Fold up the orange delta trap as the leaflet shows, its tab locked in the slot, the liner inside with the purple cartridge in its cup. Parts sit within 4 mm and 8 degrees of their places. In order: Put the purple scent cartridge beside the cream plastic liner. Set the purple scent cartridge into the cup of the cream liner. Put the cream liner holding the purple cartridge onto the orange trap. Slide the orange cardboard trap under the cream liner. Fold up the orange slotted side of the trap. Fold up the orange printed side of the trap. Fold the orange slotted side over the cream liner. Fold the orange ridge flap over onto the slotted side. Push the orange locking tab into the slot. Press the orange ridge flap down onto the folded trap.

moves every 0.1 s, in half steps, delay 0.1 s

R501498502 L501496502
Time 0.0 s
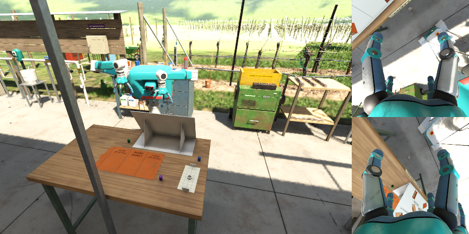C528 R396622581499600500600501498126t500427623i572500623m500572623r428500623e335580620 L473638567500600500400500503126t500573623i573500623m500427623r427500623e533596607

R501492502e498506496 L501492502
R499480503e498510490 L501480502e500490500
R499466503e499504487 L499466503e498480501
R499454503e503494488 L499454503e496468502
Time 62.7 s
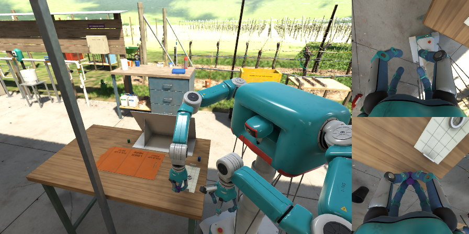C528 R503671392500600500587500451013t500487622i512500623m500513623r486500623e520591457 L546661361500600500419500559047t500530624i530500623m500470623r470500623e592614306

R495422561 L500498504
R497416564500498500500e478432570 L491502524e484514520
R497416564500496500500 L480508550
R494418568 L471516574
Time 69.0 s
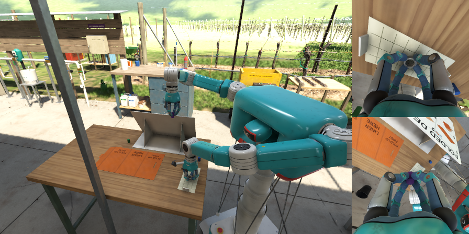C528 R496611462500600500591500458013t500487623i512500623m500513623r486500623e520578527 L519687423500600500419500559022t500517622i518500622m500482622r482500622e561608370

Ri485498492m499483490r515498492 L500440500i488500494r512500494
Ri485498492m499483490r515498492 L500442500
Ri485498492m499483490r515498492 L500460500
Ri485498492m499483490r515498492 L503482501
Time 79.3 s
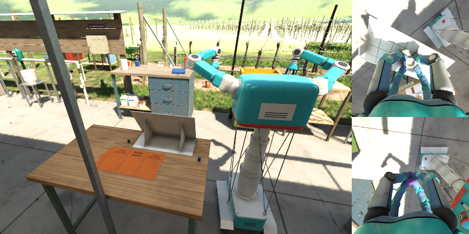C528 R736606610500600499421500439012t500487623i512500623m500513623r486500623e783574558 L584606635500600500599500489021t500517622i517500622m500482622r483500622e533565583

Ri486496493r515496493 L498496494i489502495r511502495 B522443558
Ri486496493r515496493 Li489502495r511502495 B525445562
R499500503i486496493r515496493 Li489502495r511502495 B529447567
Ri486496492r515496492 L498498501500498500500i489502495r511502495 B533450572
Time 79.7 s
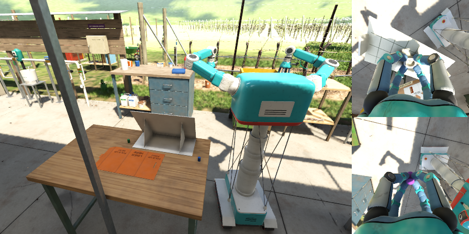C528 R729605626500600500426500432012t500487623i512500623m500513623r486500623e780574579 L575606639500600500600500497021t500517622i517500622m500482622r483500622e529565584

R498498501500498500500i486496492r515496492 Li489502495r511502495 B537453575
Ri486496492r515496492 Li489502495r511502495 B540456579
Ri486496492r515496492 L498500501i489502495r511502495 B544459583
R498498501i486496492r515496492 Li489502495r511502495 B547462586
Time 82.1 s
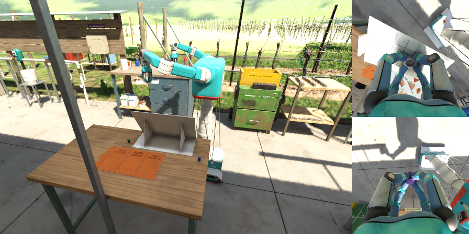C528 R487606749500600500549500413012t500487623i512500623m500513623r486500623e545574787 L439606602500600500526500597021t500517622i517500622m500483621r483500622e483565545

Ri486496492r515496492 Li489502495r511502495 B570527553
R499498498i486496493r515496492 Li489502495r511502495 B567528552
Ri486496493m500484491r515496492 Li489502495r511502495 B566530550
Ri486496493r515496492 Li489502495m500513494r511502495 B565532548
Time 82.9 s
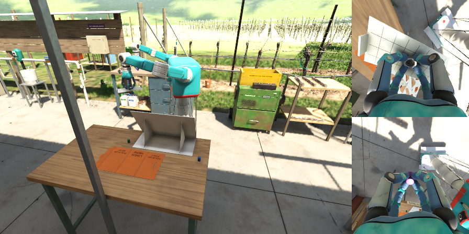C528 R395605713500600500581500442012t500487623i512500623m500513623r486500623e431574772 L412606559500600500483500598021t500517622i517500622m500482621r483500622e476565525

Ri486496493r515496492 Li489503495r511503495 B559538533
Ri486496493r515496492 Li489503495r511503495 B555539530
Ri486496492r515496492 L500498500i489503495r511503495 B552540527
Ri486496492r515496492 Li489503495r511503495 B548541522
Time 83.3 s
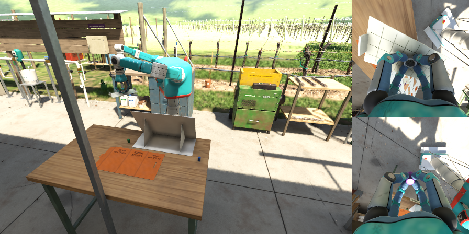C528 R363606688501600500590500456012t500487623i512500623m500513623r486500623e389574753 L406606539500600500466500594021t500517622i517500622m500482621r483500622e475565517

Ri486496492r515496491 Li489503495r511503495 B543541518
R505496502501502502500i486496493r515496492 Li489503495r511503495 B539542515
Ri486496493r515496492 Li489503495r511503495 B535543511
R503496503500500500500i486496492r515496492 L503496501500502500500i489503495r511503495 B532544507
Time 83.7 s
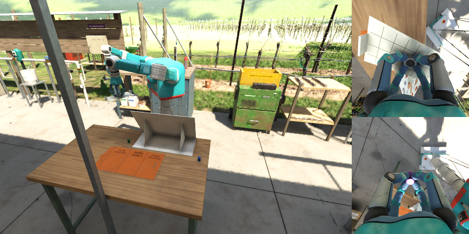C528 R342606666500600500595500467012t500487623i512500623m500513623r486500623e360574734 L403606524500600500455500589021t500517622i517500622m500482621r483500622e474565511

Ri486496492r515496492 Li489503495r511503495 B527545502
Ri486496492r515496492 Li489503495r511503495 B522545498
Ri486496492r515496492 Li489503495r511503495 B518546494
R506496504i486496493r515496492 Li489503495r511503495 B513547489
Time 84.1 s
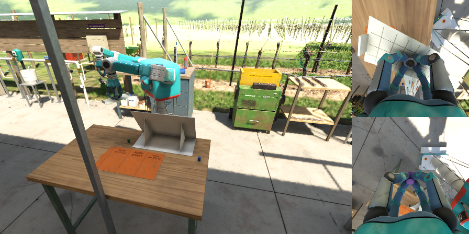C528 R330606652500600501597500475012t500487623i512500623m500513623r486500623e343574720 L402606514500600500449500586021t500517622i517500622m500482621r483500622e474565507

Ri486496493r515496492 Li489503495r511503495 B508547485
Ri486496493r515496492 Li489503495r511503495
Ri486496492r515496492 Li489503495r511503495
Ri485496492r515496492 Li489503495r511503495
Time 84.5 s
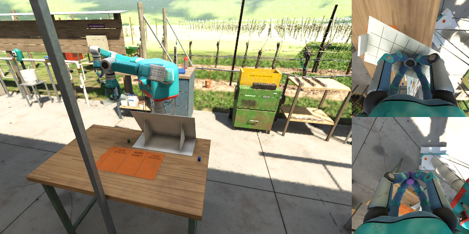C528 R327606650500600501597500475012t500487623i512500623m500513623r486500623e340574719 L399606512500600500449500586021t500517622i517500622m500482621r483500622e471565505

Ri485496492r515496492 Lt500490495i489503495r511503495
Ri486496493r515496492 Li489503495r511503495
Ri486496493r515496492 Li489503495r511503495
Ri486496493r515496492 Li489503495r511503495
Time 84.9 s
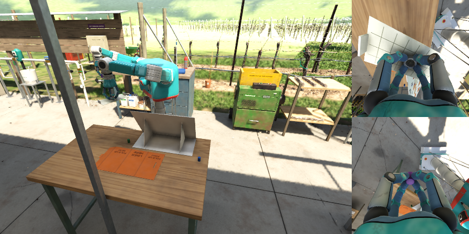C528 R328606652500600500596500473012t500487623i512500623m500513623r486500623e341574721 L397606513500600500450500587021t500517622i517500622m500482621r483500622e469565505

Ri485496492r515496492 L502496504i489503495r511503495
Ri485496492r515496492 Li489503495r511503495
Ri485496492r515496492 Li489503495r511503495
Ri485496492r515496492 Li489503495r511503495 B502500499
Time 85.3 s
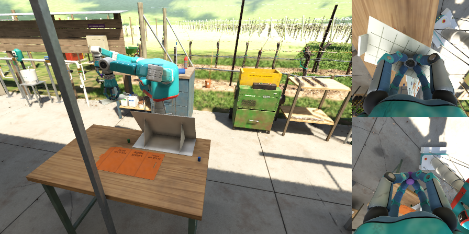C528 R328605652500600500596500474012t500487623i512500623m500513623r486500623e341574720 L398606514500600500450500586021t500517622i517500622m500482621r483500622e469565505

Ri485496492r515496492 Li489503495r511503495 B511500496
Ri485496492m500485492r515496492 Li489503495r511503495 B525500495
Ri485496492r515496492 Li489503495r511503495 B540499487
Ri485496492r515496492 Li489503495r511503495 B548496466
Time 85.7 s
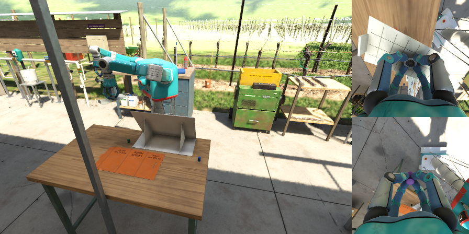C528 R324605648500600500597500475013t500487623i512500623m500513623r486500623e335574715 L397605511499600500448500586021t500517622i517500622m500482621r483500622e467565502

R492502506t500512494i485496492r515496492 L489498505i489503495r511503495 B548496466
Ri485496492r515496492 Li489503495r511503495 B540495475
R512492502t500511494i485496492r515496492 Li489503495r511503495 B528494488
Ri485496492r515496492 L512494503i489503495r511503495 B514493502
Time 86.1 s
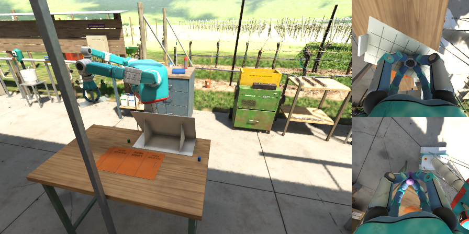C528 R306606648501600501594500467012t500488623i512500623m500513623r486500623e325574715 L366606505500600500456500590021t500517622i517500622m500482621r483500622e438565491

Ri485496492r515496492 Li489503495r511503495 B506493516
Ri485496492r515496492 Li489503495r511503495 B506493526
R503496497i485496492r515496492 L504498498i489503495r511503495 B509494538
R496500495i485496492r515496492 L498500496i489503495r511503495 B512495553
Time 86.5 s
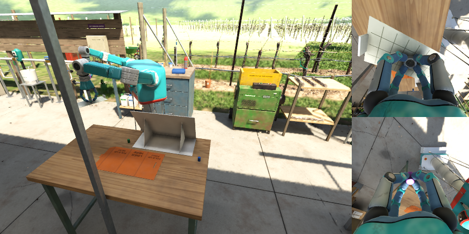C528 R304605644500600500595500469013t500487623i512500623m500513623r486500623e320574711 L367606503500600500455500589021t500517622i517500622m500482621r483500622e437565490

Ri485496492r515496492 Li489503495r511503495 B514496568
R501498497i485496492r515496492 L504498498i489503495r511503495 B516498579
Ri485496492r515496492 L504498498i489503495r511503495 B518501582
Ri485496492r515496492 Li489503495r511503495 B520503583
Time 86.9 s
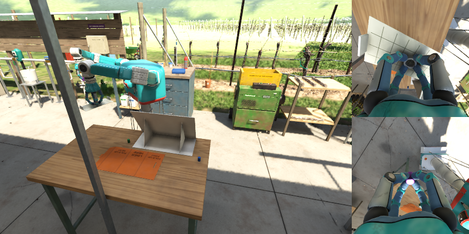C528 R297605622500600500599500484013t500487623i512500623m500513623r486500623e302574691 L381606492500600500441500581021t500517622i517500622m500482621r483500622e453565490

Ri485496492r515496492 Li489503495r511503495 B520505580
Ri485496492r515496492 Li489503495r511503495 B519507572
Ri485496492r515496492 Li489503495m500512494r511503495 B517510558
Ri485496492r515496492 Li489503495r511503495 B515513540
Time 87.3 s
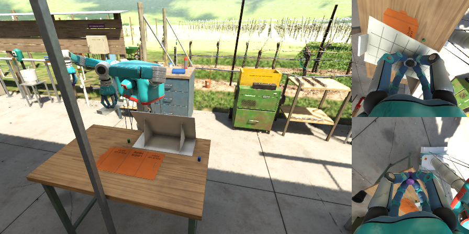C528 R294606586500600500600500509013t500487623i512500623m500513623r486500623e282574654 L408606481500600500423500564021t500517622i517500622m500482621r483500622e478565497

Ri485496492r515496492 Li489503495r511503495 B512515524
R499498503i485496492r515496492 L498498501i489503495r511503495 B508517506
Ri485496492r515496492 L497496503i489503495r511503495 B503518493
Ri485496492r515496492 Li489503495r511503495
